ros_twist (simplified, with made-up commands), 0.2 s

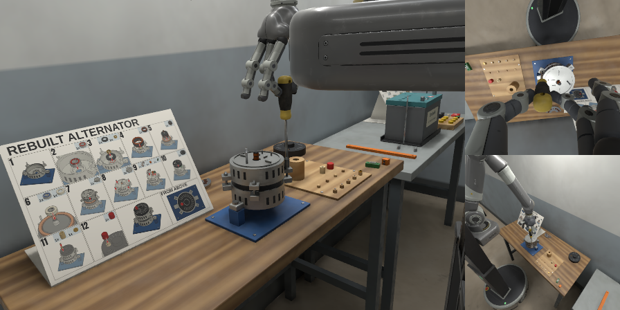R 324 -269 315, 0 1 -100, 42 91 1, 25, tips 0 -25 174, 30 95 176, 0 23 177, -30 94 177. Base. Camera 21 530 433, 47 -82 -31, -88 -48 -7

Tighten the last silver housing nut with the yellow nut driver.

twist: {linear: {x: -0.003, y: -0.003, z: -0.009}, angular: {x: -0.04, y: 0.00, z: -0.93}}
gripper: {position: 0.010}
thumb: {thumb_x: 0.000, thumb_y: 0.000, thumb_z: 0.000}
index: {index_x: 0.000, index_y: 0.000, index_z: 0.000}
middle: {middle_x: 0.000, middle_y: 0.000, middle_z: 0.000}
ring: {ring_x: 0.000, ring_y: 0.000, ring_z: 0.000}
cmd_vel: {linear: {x: 0.000, y: 0.000}, angular: {z: 0.00}}
